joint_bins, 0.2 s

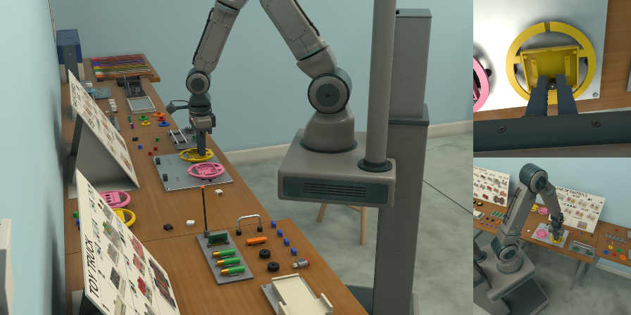R joints 0 27 3 129 -12 23 -16, 447 6 36, 3 -5 -100, 50 -86 6, 11. Torso joints 470. Base. Camera -95 1601 674, 24 -90 -37, -97 -25 -3

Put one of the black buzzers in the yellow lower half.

144 130 140 125 138 132 113 2 128 128 128 128
